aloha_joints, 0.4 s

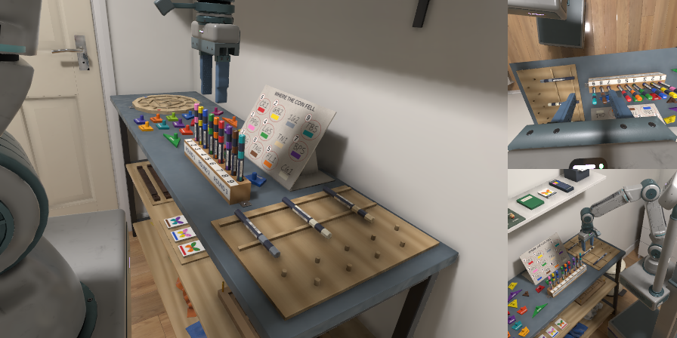R joints -21 13 32 108 -8 61 46, 344 327 253, 0 0 -100, -18 98 0, 60. Torso joints 518. Base. Camera 202 -280 391, 33 84 -43, 94 -33 7
[-0.369, 0.220, 0.558, 1.890, -0.132, 1.066, 0.803, 0.54, 0.518, 0.000, 0.000, 0.000]

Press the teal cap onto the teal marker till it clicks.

done
